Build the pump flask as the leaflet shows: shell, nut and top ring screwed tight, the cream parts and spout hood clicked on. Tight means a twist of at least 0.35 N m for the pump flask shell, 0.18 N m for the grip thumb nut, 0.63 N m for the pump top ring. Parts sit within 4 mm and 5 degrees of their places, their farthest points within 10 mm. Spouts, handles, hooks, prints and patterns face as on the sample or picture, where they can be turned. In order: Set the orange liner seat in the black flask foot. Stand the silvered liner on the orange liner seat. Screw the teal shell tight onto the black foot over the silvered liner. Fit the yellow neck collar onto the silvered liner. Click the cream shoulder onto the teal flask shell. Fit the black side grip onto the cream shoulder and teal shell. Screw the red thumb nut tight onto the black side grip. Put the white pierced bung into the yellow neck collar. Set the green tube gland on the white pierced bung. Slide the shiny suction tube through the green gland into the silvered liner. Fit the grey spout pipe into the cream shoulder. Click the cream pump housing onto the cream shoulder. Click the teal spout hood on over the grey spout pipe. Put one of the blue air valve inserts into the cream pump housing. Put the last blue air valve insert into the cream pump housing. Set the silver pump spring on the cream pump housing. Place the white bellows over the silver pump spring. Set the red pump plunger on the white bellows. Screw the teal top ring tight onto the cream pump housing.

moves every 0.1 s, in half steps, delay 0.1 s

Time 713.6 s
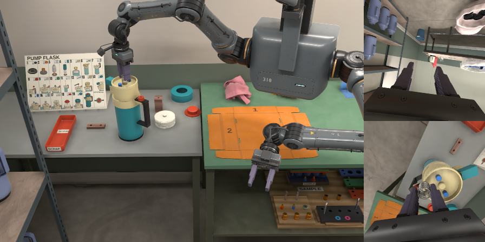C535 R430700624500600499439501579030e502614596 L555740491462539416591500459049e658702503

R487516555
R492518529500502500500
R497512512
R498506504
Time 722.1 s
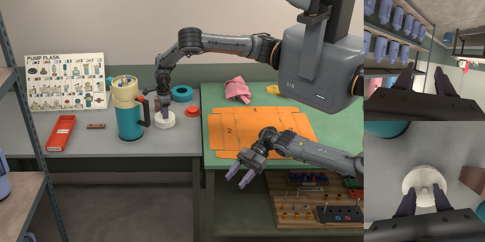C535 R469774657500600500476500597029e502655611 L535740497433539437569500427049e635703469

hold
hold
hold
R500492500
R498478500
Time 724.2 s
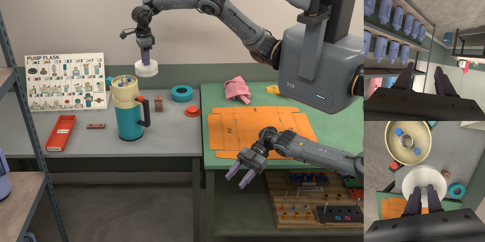C535 R448691646500600501467499594019e522615622 L535740498433539437569500427049e635703469

R413488451
R421504456498496502500
R441514469
R464522481
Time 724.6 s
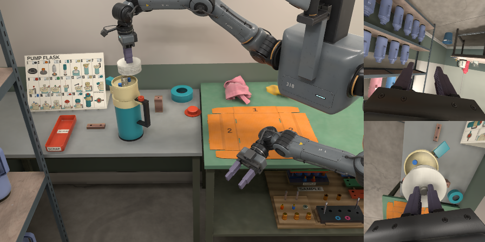C535 R431689637500600500464500593019e512626634 L535740497433539437569500427049e635703469

R481520490
hold
hold
hold
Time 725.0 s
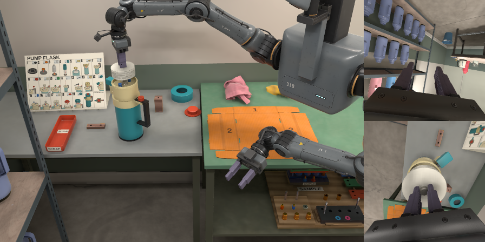C535 R427692635500600500464500593019e510628635 L535740497433539437569500427049e635703469

R500512498
R500524498
R500532500
R500534502
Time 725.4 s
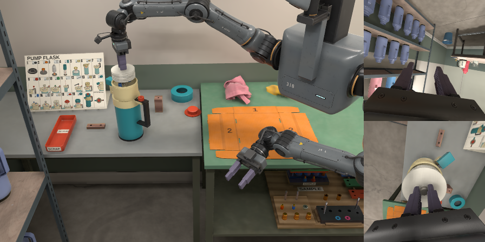C535 R427696635500600500464500593019e510629633 L535740497433539437569500427049e635703469

R500532500
R500526500
R500520500
R500516500
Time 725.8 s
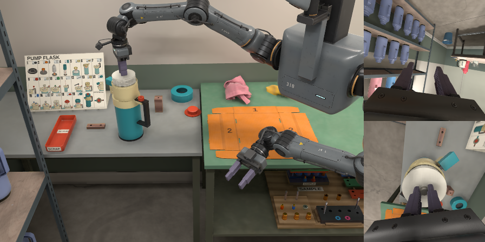C535 R427702635500600500464500593019e509631630 L535740497433539437569500427049e635703469

R500510500
hold
hold
R500502500500500500540
R500502500500500500540
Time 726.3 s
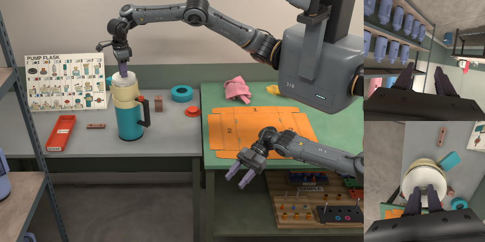C535 R427704635500600500464500593019e509631630 L535740498433539437569500427049e635703469

R500502500500500500540
R500502500500500500540
R500500500500500500540
R500498500500500500536
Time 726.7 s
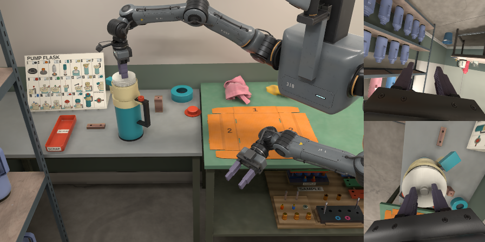C535 R427704635500600500464500593049e509631630 L535740497433539437569500427049e635703469

hold
R500500500
hold
hold
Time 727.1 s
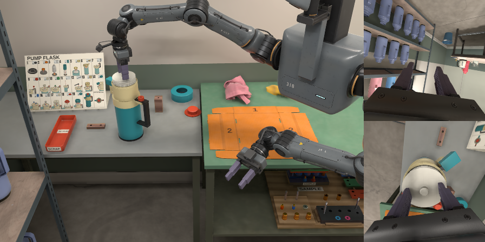C535 R427704635500600500464500593077e509631630 L535740498433539437569500427049e635703469

hold
hold
R502492500
R502476500
R519474510
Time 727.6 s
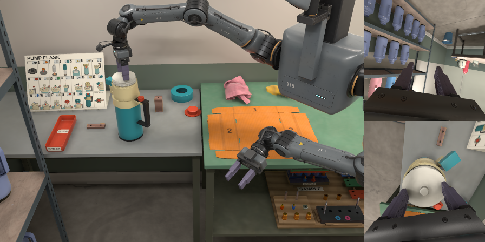C535 R428702635500600500464500593078e509630630 L535740497433539437569500427049e635703469

R547486528500502500500
R575494544
R592498552500502500500e550448442
R598506555500504500500
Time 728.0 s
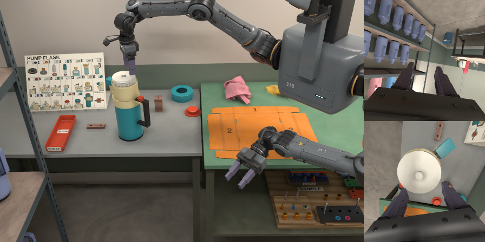C535 R440699642499600500465500594078e518620621 L535740497433539437569500427049e635703469

R596520556500504498500
R590540552500504498500
R581562544500504498500
R571580541502504498500
